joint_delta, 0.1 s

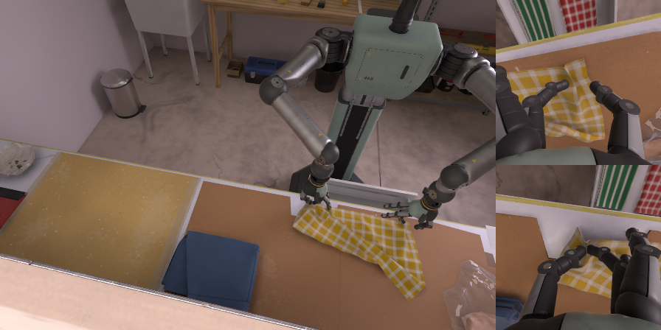R joints 90 32 -108 92 -73 -2 47, 545 -186 893, 0 -3 -100, -22 98 -3, 0, tips 0 3 142, 23 77 145, 0 20 145, -23 78 145. L joints 93 35 -112 92 -69 2 43, 551 203 896, -1 -2 -100, 24 97 -2, 32, tips 0 27 144, 23 -102 130, 0 -22 145, -23 -101 131. Torso joints 788. Base. Camera 1230 -285 1979, -59 -14 -79, -23 97 1

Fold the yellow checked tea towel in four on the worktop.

Rt500516490i500501499m500470486r500500500 L495496506503497495532502t500502501i500499499m500494502r500498499 B500500500
